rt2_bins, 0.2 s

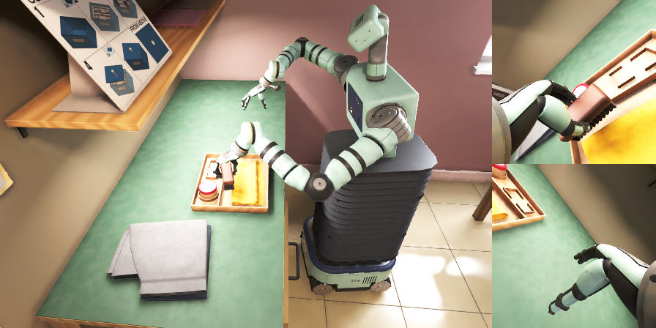R 497 -239 153, 0 0 -100, 100 0 0, 81, tips 13 -11 103, 18 89 104, 3 89 105. L 626 182 108, -1 0 -100, -99 -11 1, 39, tips 13 -12 104, 18 -63 105, 4 -63 105. Base. Camera 563 1091 879, -1 -78 -63, -100 3 -3

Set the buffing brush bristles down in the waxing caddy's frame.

0 128 128 128 128 128 128 0 128 128 128 128 128 128 128 128 128 143 95 128 128 128 112 178 128 128 128 128 128 128 128 128 128 128 128 128
